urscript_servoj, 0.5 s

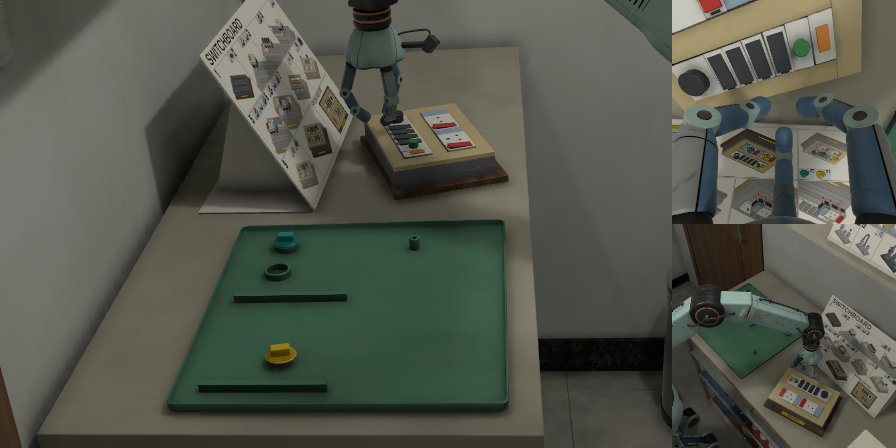R joints 37 42 68 5 63 -99, 486 -371 110, 1 -1 -100, 50 87 -1, 28, tips 0 -22 145, 19 11 145, -19 11 145. Torso joints 267. Base. Camera 293 1327 770, 15 -88 -45, -99 -12 -9
servoj([0.6426, 0.7269, 1.1899, 0.0901, 1.0968, -1.7291])
rq_move(205)
set_thumb([0.000, -0.022, 0.145])
set_index([0.019, 0.011, 0.145])
set_middle([-0.019, 0.011, 0.145])
set_torso([0.267])
set_base([0.000, 0.000, 0.0000])

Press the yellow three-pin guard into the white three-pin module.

servoj([0.4113, 0.5707, 1.4530, 0.0669, 0.9838, -1.5587])
rq_move(194)
set_thumb([0.000, -0.025, 0.146])
set_index([0.022, 0.013, 0.147])
set_middle([-0.022, 0.013, 0.147])
set_base([0.000, 0.000, -0.0001])
